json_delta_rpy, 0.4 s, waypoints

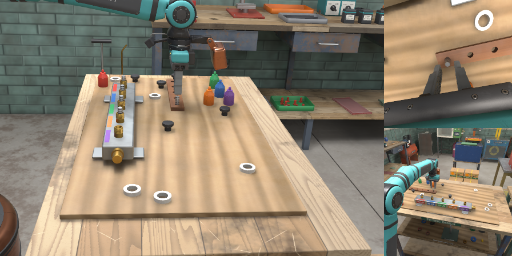R 817 28 74, 0 0 -100, -7 100 0, 26. Camera 788 -1309 525, 5 92 -40, 100 -4 5

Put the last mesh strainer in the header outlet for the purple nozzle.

{"arm": {"position": {"x": 0.2, "y": -2.4, "z": -23.0}, "rotation": {"roll": 0.1, "pitch": -0.1, "yaw": 0.0}}}
